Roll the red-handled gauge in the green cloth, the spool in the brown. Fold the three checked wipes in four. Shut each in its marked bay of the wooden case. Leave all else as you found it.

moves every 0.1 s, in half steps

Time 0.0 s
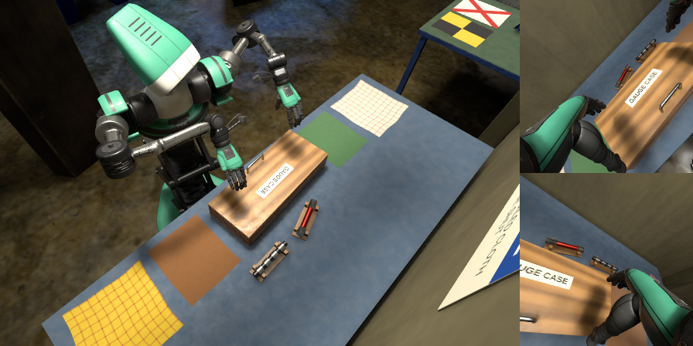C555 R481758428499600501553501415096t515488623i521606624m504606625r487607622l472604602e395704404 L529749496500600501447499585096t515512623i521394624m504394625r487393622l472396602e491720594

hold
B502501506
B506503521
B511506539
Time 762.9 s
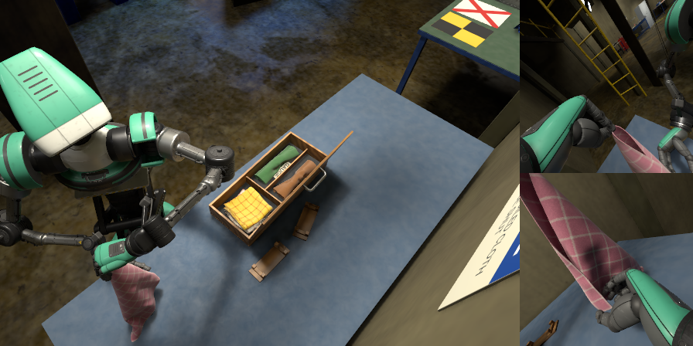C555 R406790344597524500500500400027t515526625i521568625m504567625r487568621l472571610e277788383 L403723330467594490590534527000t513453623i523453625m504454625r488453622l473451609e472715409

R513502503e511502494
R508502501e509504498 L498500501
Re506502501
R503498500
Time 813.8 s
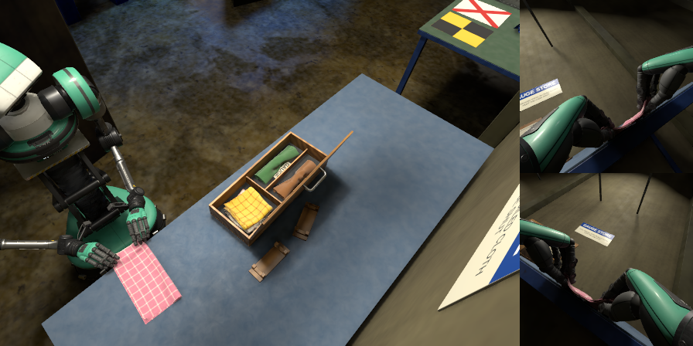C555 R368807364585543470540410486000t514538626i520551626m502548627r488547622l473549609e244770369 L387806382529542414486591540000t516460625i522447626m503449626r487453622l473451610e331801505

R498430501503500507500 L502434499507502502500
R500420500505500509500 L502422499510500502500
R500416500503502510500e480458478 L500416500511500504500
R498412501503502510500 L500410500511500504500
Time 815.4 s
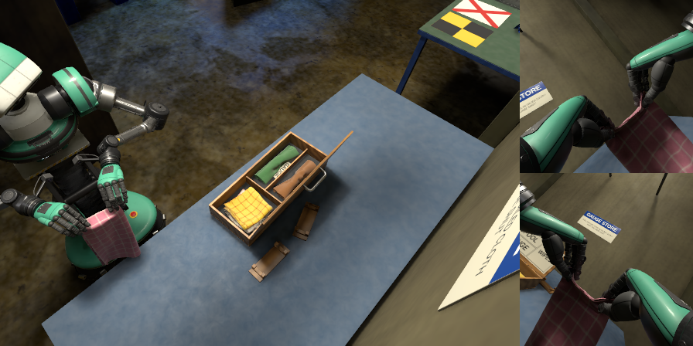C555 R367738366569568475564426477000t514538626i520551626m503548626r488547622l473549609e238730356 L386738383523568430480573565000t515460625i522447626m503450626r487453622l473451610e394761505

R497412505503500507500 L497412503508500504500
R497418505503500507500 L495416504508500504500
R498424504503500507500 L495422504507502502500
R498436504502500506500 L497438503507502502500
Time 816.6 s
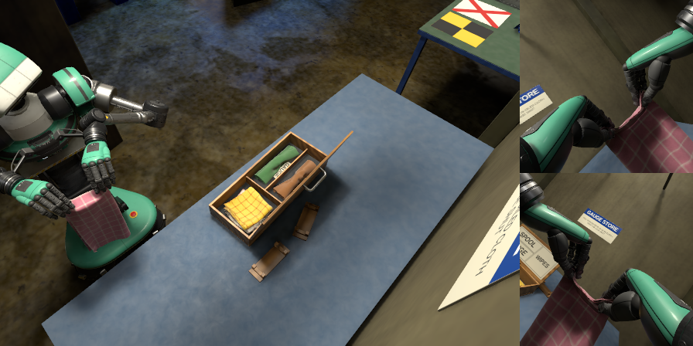C555 R367714367563574476570433474000t515538626i520551626m503548626r488547622l473549609e241716357 L385713384520574436477567571000t515460625i522447626m503450626r487453622l473451610e398746493

hold
B500501500
B501507501
B502516502
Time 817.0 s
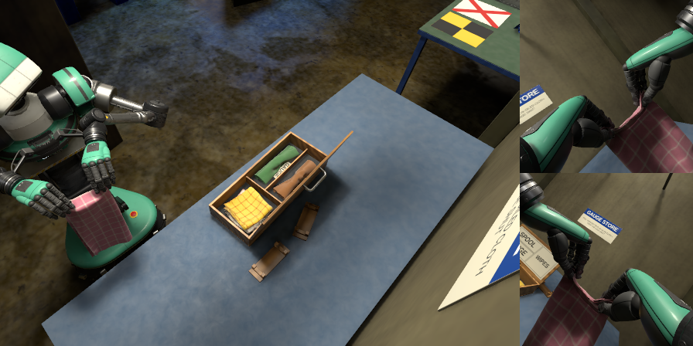C555 R367714367563574477570433474000t515538626i520551626m503548626r488547622l473549609e242716358 L385713384520575437477567571000t515460625i522447626m503450626r487453622l473451610e399746493

B504527503
B505536504
B507545505
B508552506
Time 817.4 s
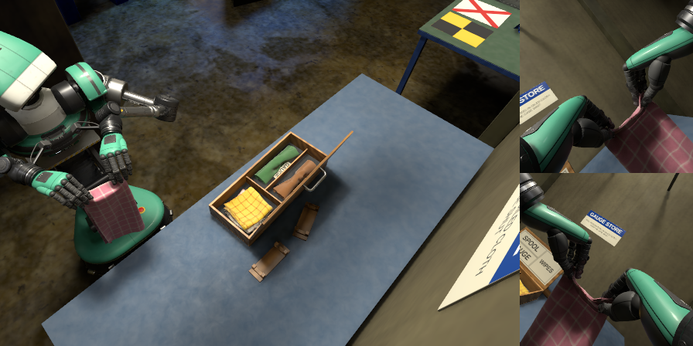C555 R380714376563574477570433475000t515538626i520551626m503548626r488547622l473549609e255716365 L398713394521575437476567571000t515460625i522447626m503450626r487453622l473451610e410746503

B509559506
B509564507
B509568507
B510571508
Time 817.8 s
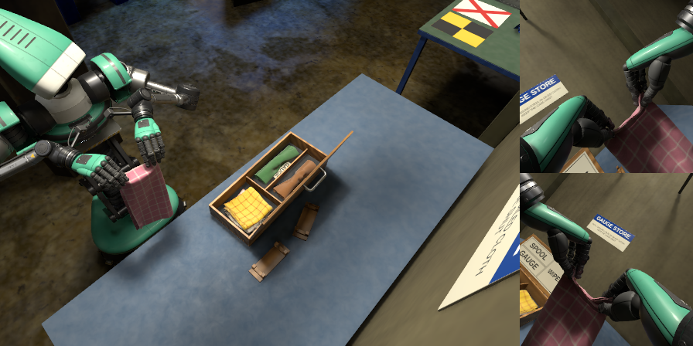C555 R403714393563574479570433476000t515538626i520551626m503548626r488547622l473549609e278716380 L420713411522575437475567570000t515460625i522447626m503450626r487453622l473451610e430746520

B510572508
B510571508
B510569507
B510565507
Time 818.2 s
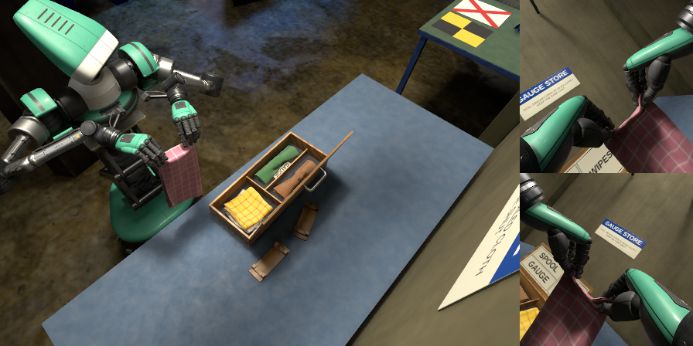C555 R429714414564574480571433478000t515538626i520551626m503548626r488547622l473549609e304716397 L446713432523574437473567570000t515460625i522447626m503450626r487453622l473451610e453746541

B509560507
B507554506
B506547505
B505538504
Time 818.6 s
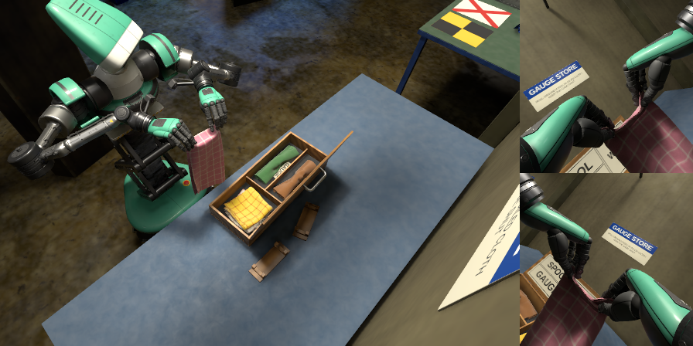C555 R449714430564574481572433479000t515538626i520551626m503548626r488547622l473549609e324716411 L466713448524574438472567569000t515460625i522447626m503450626r487453622l473451610e471746557

B505528503
B503518502
B501509501
hold
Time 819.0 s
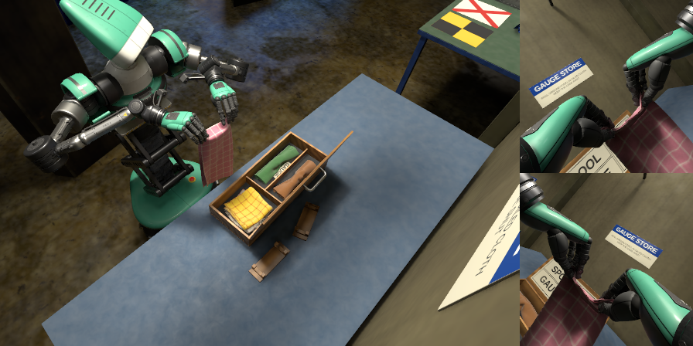C555 R456714436564574481572433480000t515538626i520551626m503548626r488547622l473549609e332716416 L473713454525574438472567569000t515460625i522447626m503450626r487453622l473451610e477746564

hold
hold
hold
hold
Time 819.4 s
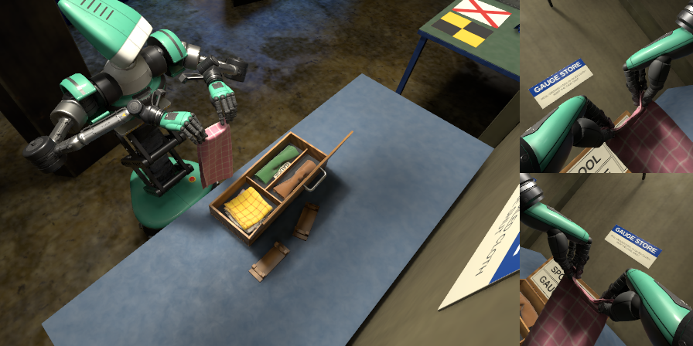C555 R455714436564574481571433480000t515538626i520551626m503548626r488547622l473549609e332716416 L472713454525574438472567569000t515460625i522447626m503450626r487453622l473451610e477746564

hold
hold
hold
hold
